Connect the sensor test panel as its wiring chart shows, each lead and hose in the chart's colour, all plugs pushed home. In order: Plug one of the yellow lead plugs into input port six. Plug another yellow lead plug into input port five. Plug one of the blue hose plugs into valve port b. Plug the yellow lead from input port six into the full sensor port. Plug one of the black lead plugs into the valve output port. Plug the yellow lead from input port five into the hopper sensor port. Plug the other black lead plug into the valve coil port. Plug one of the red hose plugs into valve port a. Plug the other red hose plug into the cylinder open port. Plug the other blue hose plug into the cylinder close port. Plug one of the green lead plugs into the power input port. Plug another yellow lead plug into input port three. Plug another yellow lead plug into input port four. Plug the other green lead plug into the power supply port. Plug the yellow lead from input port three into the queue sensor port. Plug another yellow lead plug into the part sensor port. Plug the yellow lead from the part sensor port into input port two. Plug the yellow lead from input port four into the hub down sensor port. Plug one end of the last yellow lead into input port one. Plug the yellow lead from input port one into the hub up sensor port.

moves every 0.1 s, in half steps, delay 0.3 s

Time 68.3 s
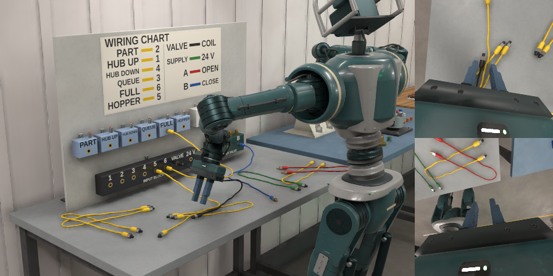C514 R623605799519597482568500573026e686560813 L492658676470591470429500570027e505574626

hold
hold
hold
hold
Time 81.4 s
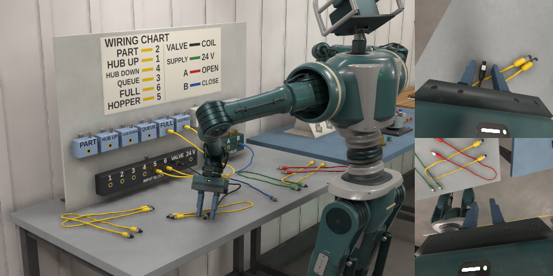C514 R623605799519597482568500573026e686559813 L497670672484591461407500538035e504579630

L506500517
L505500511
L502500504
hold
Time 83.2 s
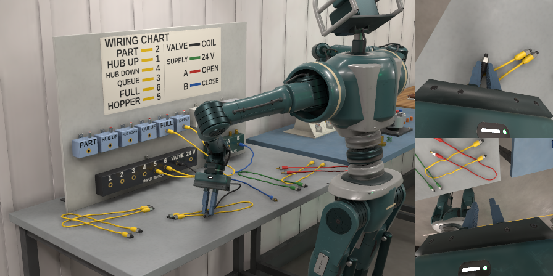C514 R623605799519597482568500573026e686559813 L500665676484591461408500538012e504578632

L589422545500550500500e483482540
L592434559498556500500
L586442573498560500500
L573456593500564498500
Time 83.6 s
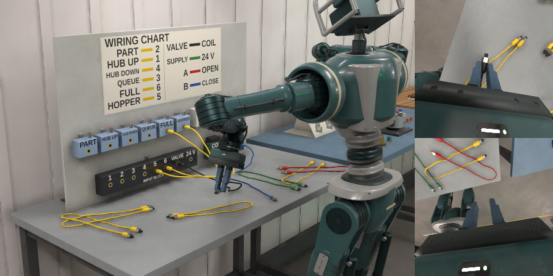C514 R623605799519597482568500573026e686559813 L514647683473591468422499562012e502574634

L559470612500564498500e488474650
L548482625500564500500e500466651
L539486630500564500500e514472633
L539490632500564498500
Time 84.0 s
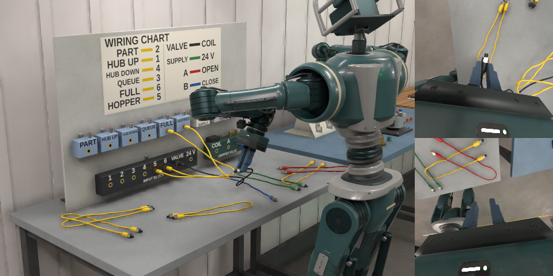C514 R623605799519597482568500573026e686559813 L530637701462591482457500590012e498572660

L539490632502564498500
L534492633502564498500
L526496634502560498500
L508506632502552498500
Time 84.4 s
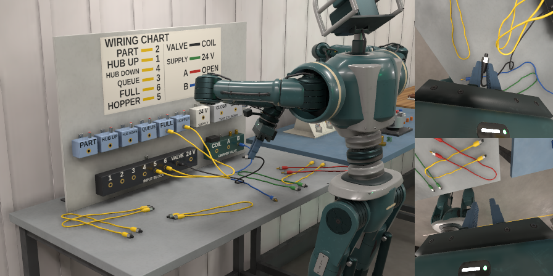C514 R623605799519597482568500573026e686559813 L539634728457591500502501600012e503567685

L490516632502546500500e521514543
L471526627502536500500
L457534622502530498500
L448538619502526498500
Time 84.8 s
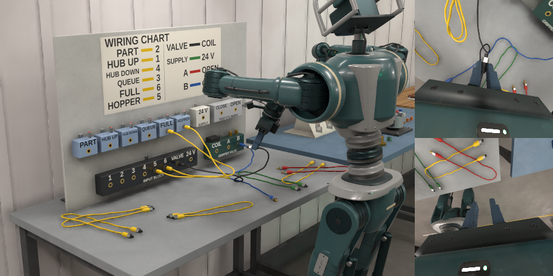C514 R623605799519597482568500573026e686560813 L542635756461591516541501591012e509567699

L446540614502524500500
L445538604504520500500
L447540590504518500500
L447540574502514500500
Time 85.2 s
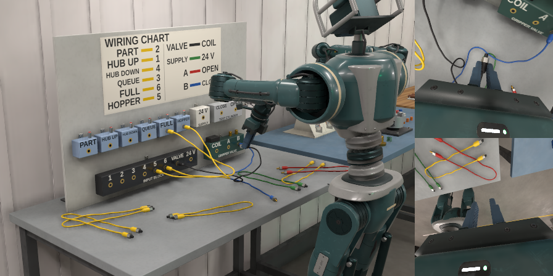C514 R623605799519597482568500573026e686560813 L533642781466591523558501581012e515572707

L448540560502510500500
L452536545
L460530529502502500500
L474518515
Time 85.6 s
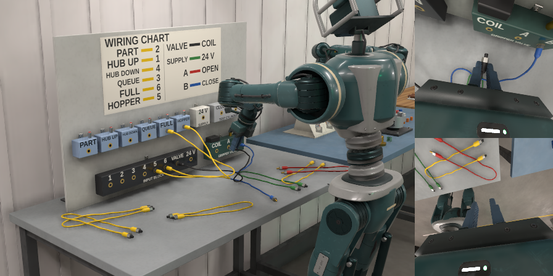C514 R623605799519597482568500573026e686560813 L523650798468591528567500575012e522578714

hold
hold
hold
hold
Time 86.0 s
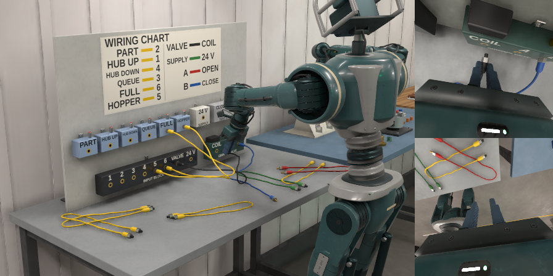C514 R623605799519597482568500573026e686560813 L518654803469590529567499574012e525582716

hold
hold
L486500502500502500500
L475498505
L479500508
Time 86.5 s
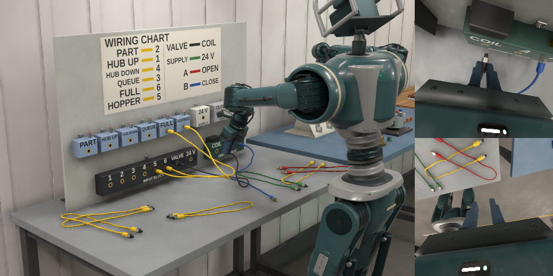C514 R623605799519597482568500573026e686560813 L518654803469590529567500574012e525582716

L489500507
L493500507
L493500507
L495500505
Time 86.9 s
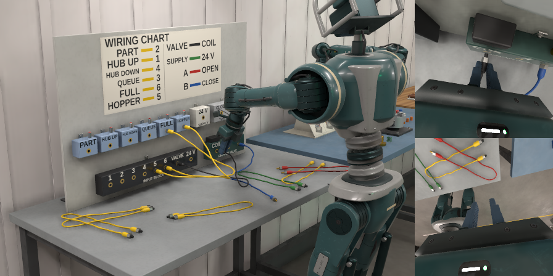C514 R623605799519597482568500573026e686560813 L514654804469590529568500573012e525582716

L496500503
hold
hold
L495500505
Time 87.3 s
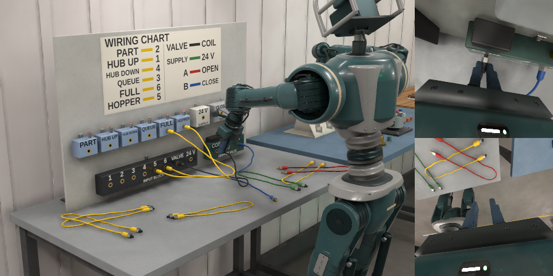C514 R623605799519597482568500573026e686560813 L513654804469591529568500573012e526582717

L493500507
hold
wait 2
L493500507
L491500507
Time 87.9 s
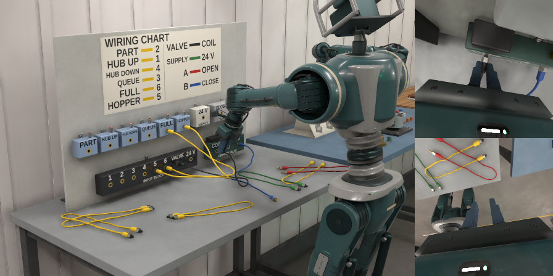C514 R623605799519597482568500573026e686560813 L513654805469591529568500574012e527583717

L489500511
L486500512
hold
hold
hold
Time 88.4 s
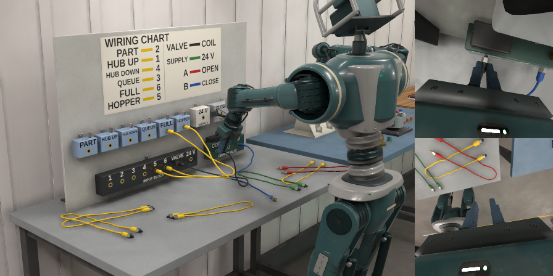C514 R623605799519597482568500573026e686560813 L513654805470591528568500574012e527583718

hold
L491500507
hold
L498500504
L502500498
L504500497
hold
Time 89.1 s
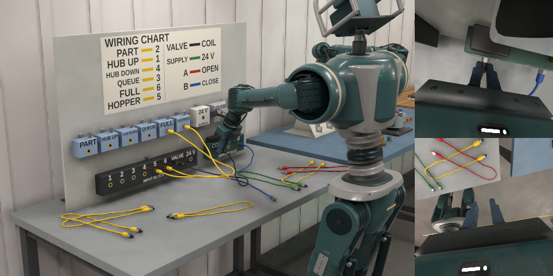C514 R623605799519597482568500573026e686560813 L512654806469591528568500574012e528583718

hold
L504500498498500500511
hold
hold
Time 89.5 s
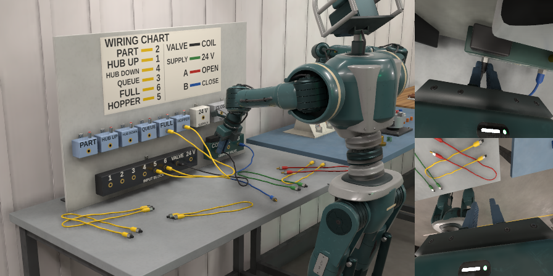C514 R623605799519597482568500573026e686560813 L512654806469590530568499573012e526583717

L500500498
R496504500500498500500 L500498496
R478522499505488507500 L512478487
R456546499509476511500 L523454475500500500504
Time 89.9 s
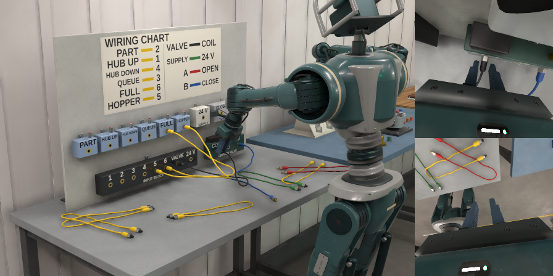C514 R623605799519597482568500573026e686560813 L513654805469590529568500573023e527583717

R430570498512464520500 L532432451498500498500
R410588497515454526500 L537420430495500495500
R400596496515448530500 L535414412493500491500
R396596494512448532500 L528418401491500489500
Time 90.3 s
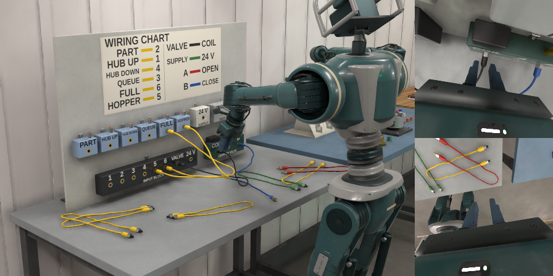C514 R617612799516598488559501581026e680560815 L516648801469590529568500573027e520576713

R396596494510448533500e436530514 L523424394489500489500
R400598492506450533500e442534509 L519430391487500488500
R416602492502454531500e455540505 L514438387486500486500
R434606492501460528500 L509446378484500484500
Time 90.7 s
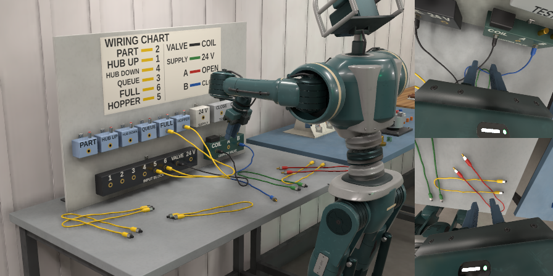C514 R596631799497600500526501597026e666566819 L522631782474593525568500573027e509564698

R462586495502472520500 L501454375484500484500
R486566498501484512500 L497464371484500482500
R498536500499492506500 L491472370484500482500
L487478370482500482500
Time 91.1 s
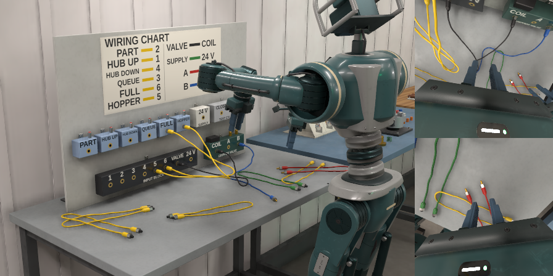C514 R580652797478597498495501600026e658575820 L525618758483597516568500573027e501557679

L483480369482500482500
L484480367482500482500
L484480367482500482500
L483480369480500481500
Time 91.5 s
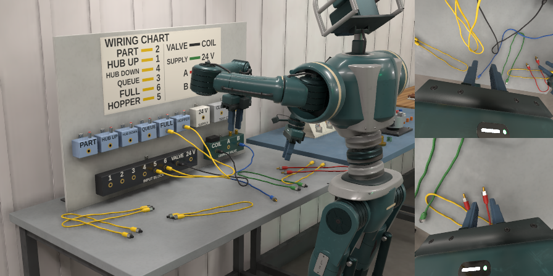C514 R579659797474597497489501599026e658577819 L523613731495600505568500573027e499557655

L485480371480500481500
L488478380482500482500
L493480405484500482500
L496484435488500486500
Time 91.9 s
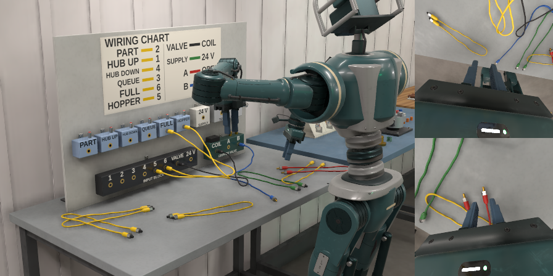C514 R579659797474597497490501599026e658577819 L519608704508599493568500573027e503560631

L498490468491500491500
L499496488
hold
L500500500
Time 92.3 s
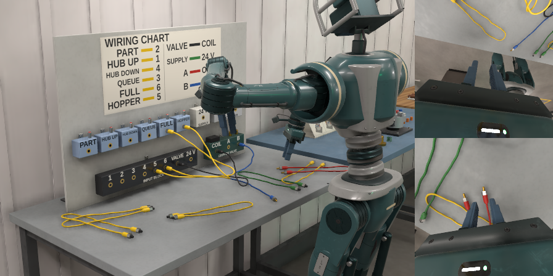C514 R579659797474597497490500599026e658577819 L518605686518597484568499573027e508562621

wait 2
R498500500
hold
R498500500
hold
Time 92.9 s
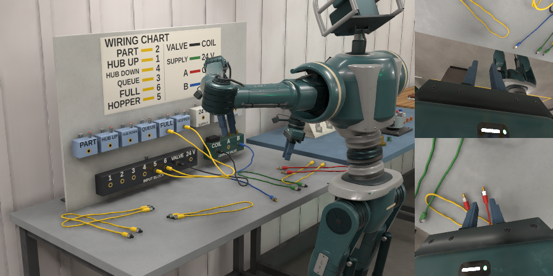C514 R579659797474597497490500599026e658577819 L518604686519596482568500573027e508562621

hold
R496520502
R492538503500502500500
R494546503
R498540502
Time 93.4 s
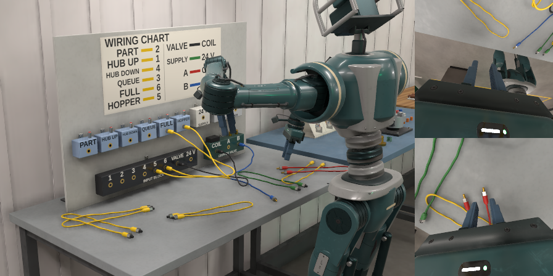C514 R578659797474597497490500599026e657578819 L518604686519596482568500573027e508562621

R500532498
R500522498
R500514500
R500510500
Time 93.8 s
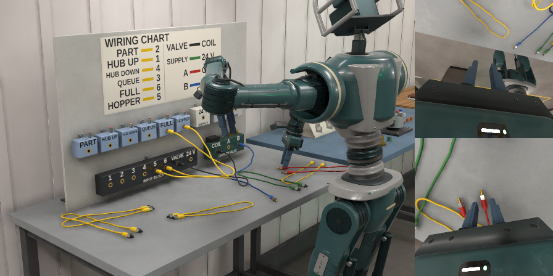C514 R577668798474597497491501600026e655582819 L518604686519596482568500573027e508562621

hold
hold
R500506502500500500500
hold
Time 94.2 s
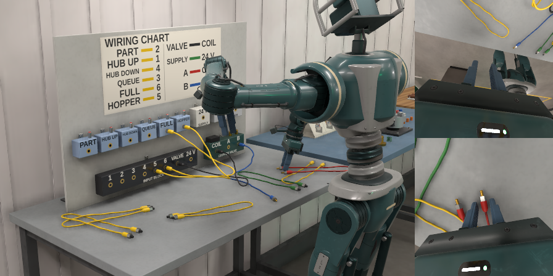C514 R577670798474597497491500600026e654583819 L518604686519597482568500573027e508562621

R500506500500500500474
hold
R500506500
hold
hold
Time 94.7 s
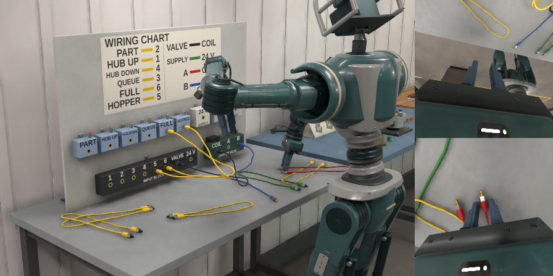C514 R577670798474597498491500600015e654583819 L518604686519597482568500573027e508562621

hold
R500504500500500500510
R500502500500500500507
R502502502
R505500505
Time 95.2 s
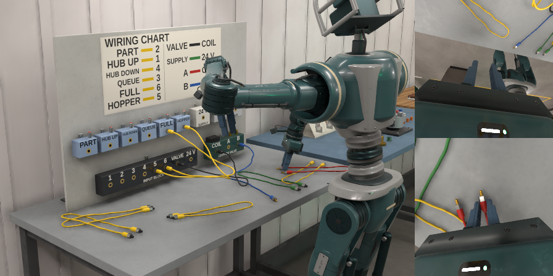C514 R577670798474597498491500600014e654583819 L518604686519597482568500573027e508562621

R505502505
hold
hold
R502502500500500500479
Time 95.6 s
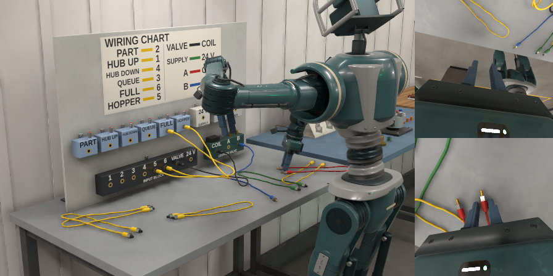C514 R578670798474597498491500600021e655583819 L517605686519596482568500573027e508562621

hold
R500502500
hold
hold
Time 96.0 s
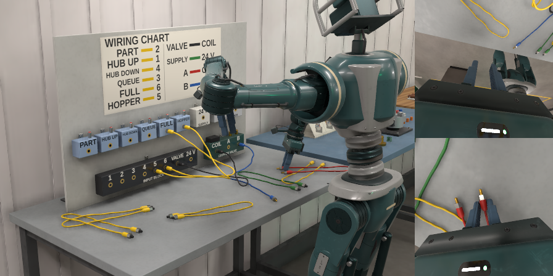C514 R578670798474596498491500600013e655583819 L518604686519597482568500573027e508562621

hold
R500474504
R502446514500504500500
R512436550500518500500
R527448590500532500500
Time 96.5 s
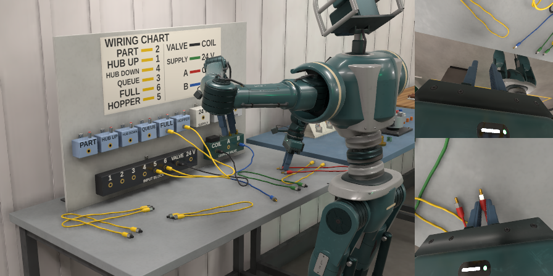C514 R578668798474597498491500600012e656582819 L518605686519596482568500573027e508562621

R538470619500542500500
R543490626500546498500e547482496
R551492627500550498500e543484493 Le502494498
R558488622500552500500e545488491
